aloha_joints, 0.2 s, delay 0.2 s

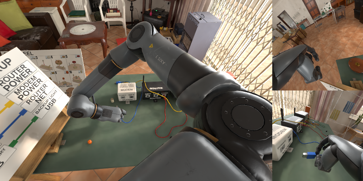R joints 91 32 -114 88 -78 98 31, 408 -144 58, 15 -32 -94, -73 -68 12, 0, tips 16 37 107, 24 50 109, 6 45 63, -14 43 56. L joints 141 100 -108 98 -100 115 -90, 459 404 500, 9 -5 -99, -17 -98 3, 7, tips 17 -30 107, 25 -62 109, 6 -44 75, -13 -40 67. Torso joints 666. Base. Head -35 50. Camera 114 -43 616, 53 -37 -77, -57 -82 0
[2.467, 1.749, -1.882, 1.704, -1.743, 2.009, -1.568, 0.07, 0.017, -0.030, 0.107, 0.025, -0.062, 0.109, 0.006, -0.044, 0.075, -0.013, -0.040, 0.067, 1.582, 0.553, -1.982, 1.528, -1.363, 1.702, 0.536, 0.00, 0.016, 0.037, 0.107, 0.024, 0.050, 0.109, 0.006, 0.045, 0.063, -0.014, 0.043, 0.056, 0.666, 0.000, 0.000, 0.000, -0.611, 0.874]

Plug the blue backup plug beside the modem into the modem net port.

[2.467, 1.749, -1.882, 1.704, -1.743, 2.009, -1.568, 0.07, 0.018, -0.029, 0.108, 0.025, -0.062, 0.109, 0.006, -0.044, 0.075, -0.013, -0.040, 0.066, 1.567, 0.834, -1.924, 1.751, -1.394, 1.483, 0.497, 0.00, 0.019, 0.050, 0.101, 0.023, 0.039, 0.101, 0.006, 0.045, 0.063, -0.013, 0.042, 0.056, 0.666, 0.000, 0.000, 0.000, -0.611, 0.874]
